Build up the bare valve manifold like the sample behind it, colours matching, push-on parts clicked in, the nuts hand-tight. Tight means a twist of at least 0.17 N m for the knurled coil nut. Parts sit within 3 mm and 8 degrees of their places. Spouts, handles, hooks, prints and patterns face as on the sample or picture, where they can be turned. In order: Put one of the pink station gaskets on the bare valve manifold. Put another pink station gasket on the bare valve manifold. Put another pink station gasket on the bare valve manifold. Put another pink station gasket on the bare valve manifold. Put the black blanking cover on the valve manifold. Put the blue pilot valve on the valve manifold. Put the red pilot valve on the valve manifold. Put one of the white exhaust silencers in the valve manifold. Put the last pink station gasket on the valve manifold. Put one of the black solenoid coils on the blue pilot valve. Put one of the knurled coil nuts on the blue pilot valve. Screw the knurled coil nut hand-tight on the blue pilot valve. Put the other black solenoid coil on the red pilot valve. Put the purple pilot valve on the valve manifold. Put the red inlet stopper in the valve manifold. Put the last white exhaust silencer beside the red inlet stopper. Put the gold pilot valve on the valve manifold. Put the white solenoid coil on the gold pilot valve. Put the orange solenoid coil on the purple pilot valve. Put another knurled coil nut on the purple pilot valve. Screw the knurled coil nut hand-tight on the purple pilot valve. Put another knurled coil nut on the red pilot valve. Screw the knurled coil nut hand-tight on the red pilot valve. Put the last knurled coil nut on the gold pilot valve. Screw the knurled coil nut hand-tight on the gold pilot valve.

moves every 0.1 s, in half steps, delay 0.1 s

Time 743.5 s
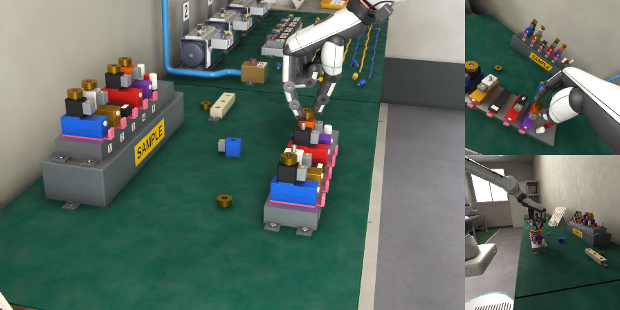C524 R536596522498600498403499524000t507552676i537580678m509563597r486559587l469558578e665495506

Rt512508498i494492496
Rt513509498i493491496m500500501
Rt514510497i493491496
Rt514511496i493489495
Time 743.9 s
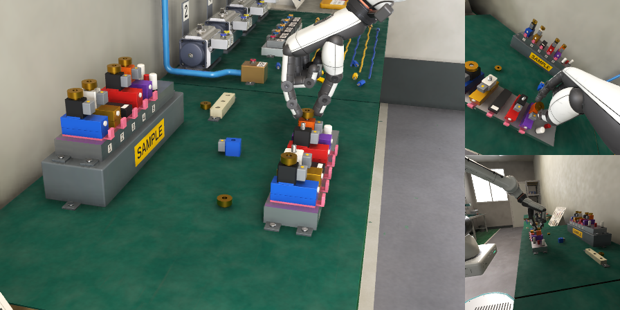C524 R536596522498600498403499524005t511547677i532584679m509563597r486559587l469558579e665495506

Rt513513495i493488495
Rt511514495r500500501
Rt503500500i496500500
Rt500498500i499503500
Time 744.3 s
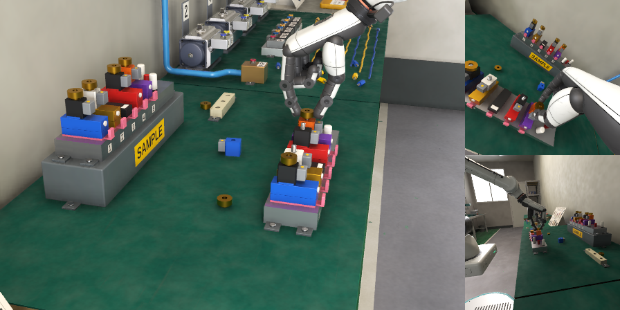C524 R536597522498600498403499524009t523545677i522586678m509563598r486559588l469558579e665495506

R502498499t500495500i500505500
Rt497497499i502503499
Rt491499500i508501500
Rt485504500i514496500
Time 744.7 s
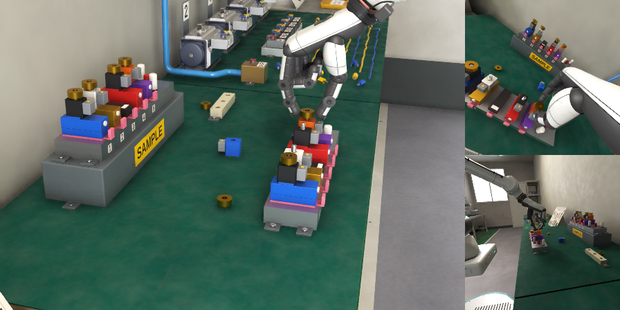C524 R536596522498600498403499524015t521541676i523591678m509563598r486559588l469558579e666495506

Rt484508500i516493500
Rt489509500i510492500
Rt499510499i502491499
Rt507512498i495488497
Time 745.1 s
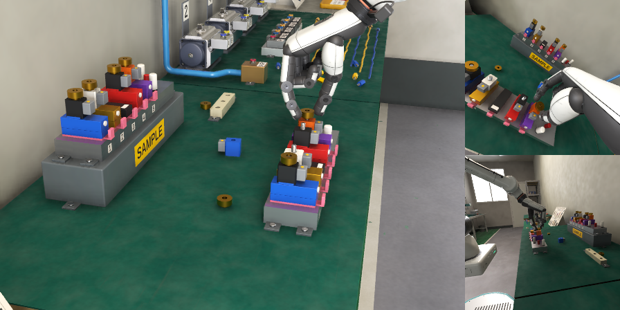C524 R536596522498600498403499524004t504549677i540583678m509563598r486559588l469558579e666495506

Rt510513498i493486496
Rt511508499i495491497
Rt511507499i495492497
Rt512507499i494492497
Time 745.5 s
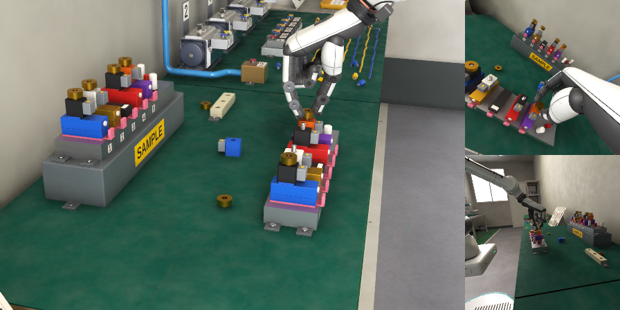C524 R536596522498600498403499524000t507552676i537580678m509563598r486559588l469558579e666495506

Rt513508497i494492496
Rt513509497i493491496
Rt513511496i493490495
Rt513512496i494489496
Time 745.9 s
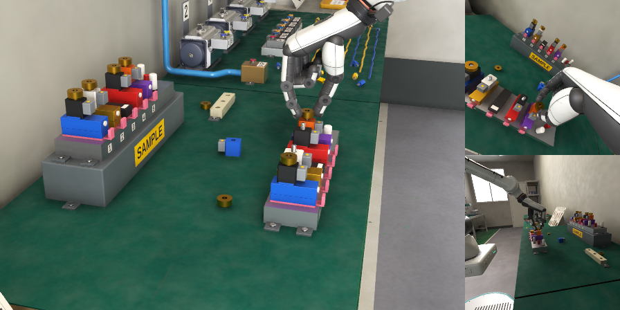C524 R536596522498600498403499524006t513547677i530584678m509563598r486559588l469558579e665495506

Rt511513496i495488496
Rt510514496
Rt503499500i497501500
Rt501496500i499504500
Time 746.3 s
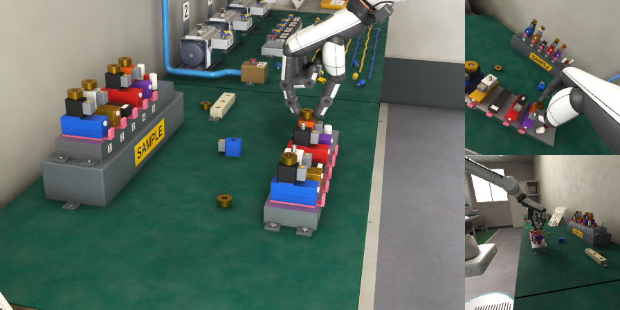C524 R536596522498600498403499524009t522545677i522587678m509563598r486559588l469558579e666495506

Rt500496499i501504499
Rt495498499i506502499
Rt487502500i512498500
R501500502t483506500i516494500
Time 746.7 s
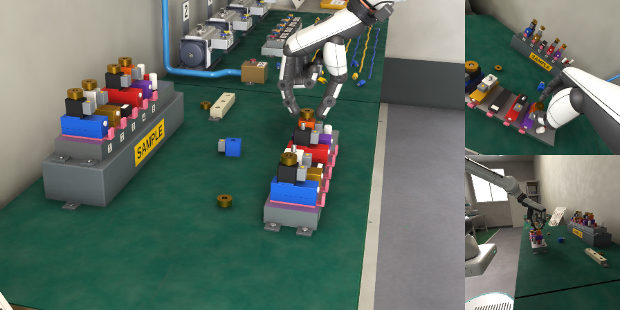C524 R536596522498600498403499524015t519541676i526591678m509563598r486559588l469558579e666495506

Rt485508500i513492500
Rt495509499i505491499
Rt504512499i497489498
Rt510514499i493487497
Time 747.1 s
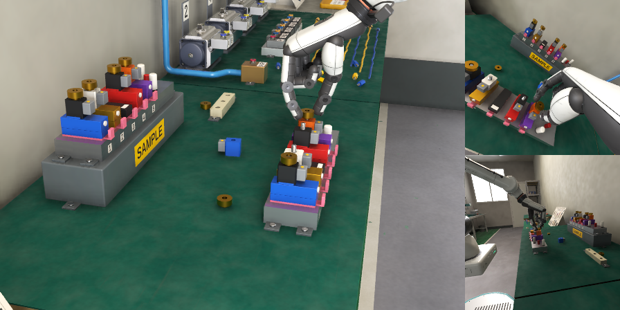C524 R536597522498600498403499524001t504550676i540581677m509563598r486559588l469558579e666495506

Rt512509500
Ri495491497
Rt513507498i495491496
Rt513508498i494491496
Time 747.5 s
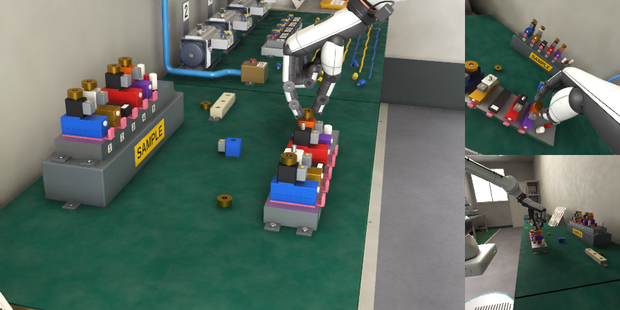C524 R536596522498600498403499524000t507552677i537581678m509563598r486559588l469558579e666495506

Rt514509497i493491496
Rt514510496i492490495
Rt513512495i493488495
Rt511513495i494487495
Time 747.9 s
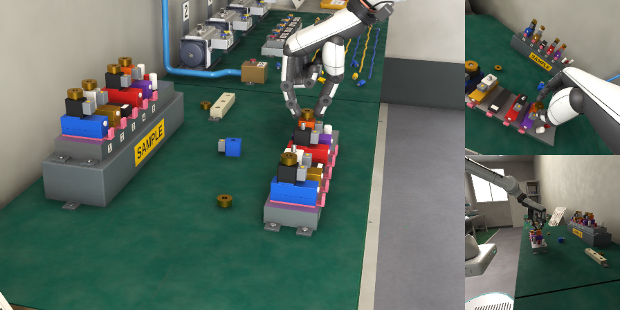C524 R536596522498600498403499524007t516546677i529586678m509563598r486559588l469558579e666495506

Rt509514496
Rt503499500i497500500
Rt500497500i499503500
Rt499495500i499505500
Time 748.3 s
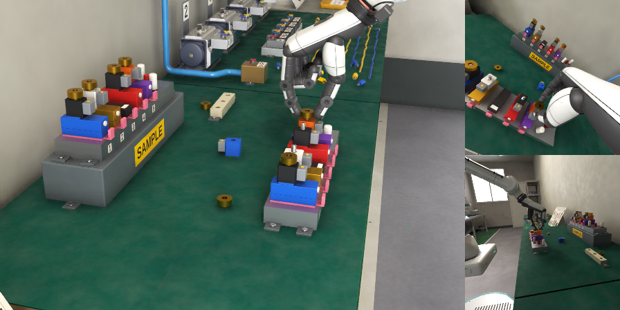C524 R536597522498600498403499524010t523545677i522588678m509563598r486559588l469558579e665495506

Rt496497500i503503500
R500500500t490500500i510500500
Rt484505500i515495500
Rt484508500i515492500
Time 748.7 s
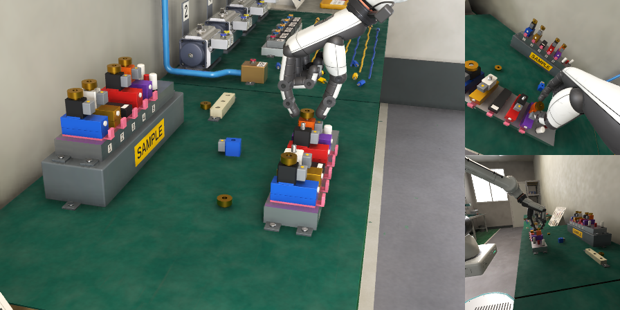C524 R536597522498600498403499524014t516542677i529590678m509563598r486559588l469558579e665495506

Rt491509499i508492499
Rt501511499i500490498
Rt508513499i494487497
Rt510512498i493487496
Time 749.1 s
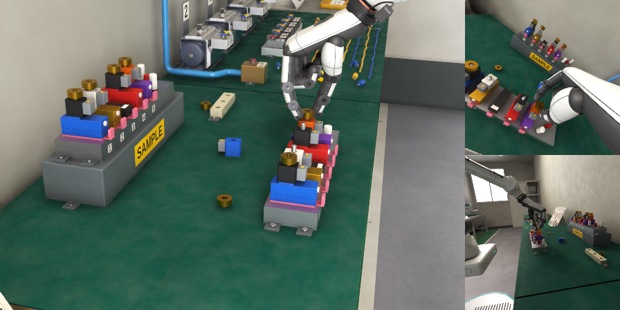C524 R536597522498600498403499524000t505552676i539580677m509563598r486559588l469558579e665495506

Rt511507499i495491497
Rt512507499i495492497
Rt513507498i495492496
Rt513508497i494492496
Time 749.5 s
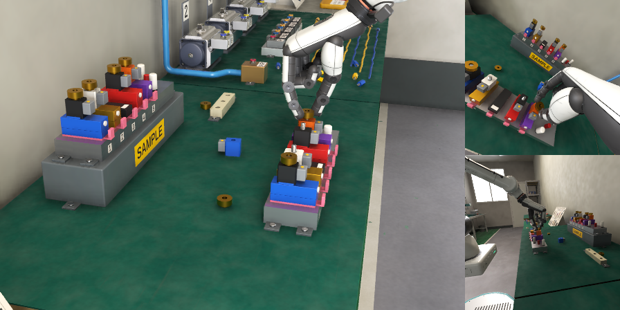C524 R536597522498600498403499524000t508551677i536581678m509563598r486559588l469558579e665495506

Rt513509497i493491496
Rt513510497i492490496
Rt513512496
Ri495488496
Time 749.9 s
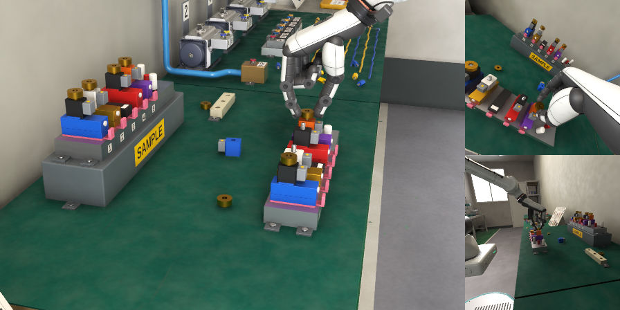C524 R536597522498600498403499524008t516546677i527586678m509563598r486559588l469558579e665495506

Rt509515496
Rt503499500i497502500
Rt502496500i500505500
Rt500496499i502504499
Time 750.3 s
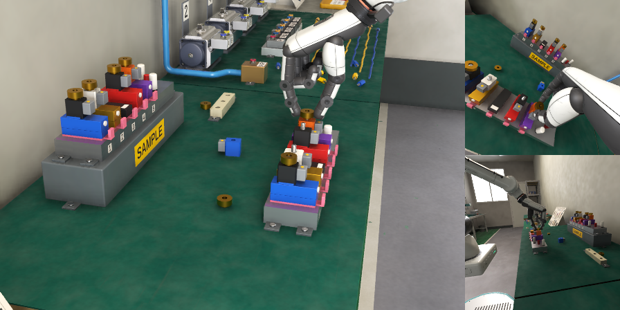C524 R536597522498600498403499524011t521544677i522588678m509563598r486559588l469558579e665495506

Rt494498499i507502499
Rt486503500i513497500
Rt483507500i516493501
Rt487509500i511491500
